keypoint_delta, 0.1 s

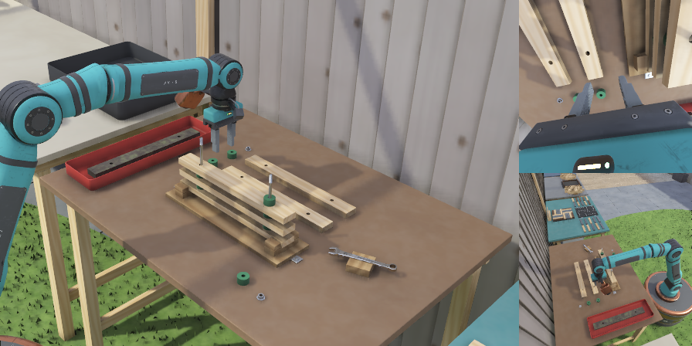R -76 931 1718, 0 100 -1, -71 0 -71, 47. Camera 1052, 2 51 86, 100 -3 0

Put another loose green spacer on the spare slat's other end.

R476528554499500502499501502
